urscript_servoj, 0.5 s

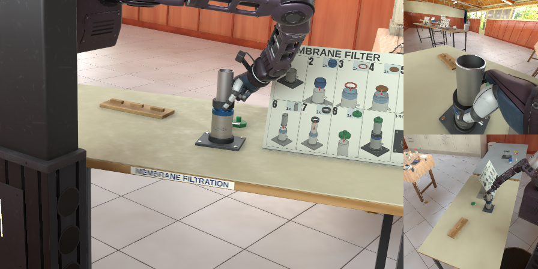R joints 87 51 -128 88 -14 25 130, 473 -148 916, -32 47 -82, 83 56 -1, 54, tips 12 6 105, 20 73 106, 5 73 105, -8 34 53, -17 33 48. Torso joints 743. Base. Camera -883 -878 1342, 82 48 -32, 52 -85 5
servoj([1.5196, 0.8953, -2.2354, 1.5327, -0.2434, 0.4447, 2.2716])
rq_move(85)
set_thumb([0.012, 0.006, 0.105])
set_index([0.020, 0.073, 0.106])
set_middle([0.005, 0.073, 0.105])
set_ring([-0.008, 0.034, 0.053])
set_little([-0.017, 0.033, 0.048])
set_torso([0.743])
set_base([0.000, 0.000, 0.0000])

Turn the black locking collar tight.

servoj([1.3566, 1.0229, -2.0980, 2.0666, -0.0022, -0.7341, 2.4911])
rq_move(131)
set_thumb([0.014, 0.018, 0.105])
set_index([0.019, 0.067, 0.106])
set_middle([0.005, 0.064, 0.104])
set_ring([-0.008, 0.034, 0.050])
set_little([-0.018, 0.033, 0.045])
set_base([0.000, 0.000, -0.0004])
